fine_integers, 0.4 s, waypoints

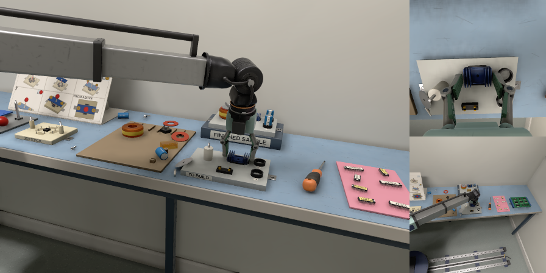R 797 451 39, 0 20 -98, 100 0 0, 63. Base. Camera 887 -294 388, -23 90 -38, 96 27 6
79687,45130,3937,-21139,-21219,-2149,6316,0,0,0

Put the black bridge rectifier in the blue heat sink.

79187,45396,6737,-20904,-21998,-2231,6297,0,0,0
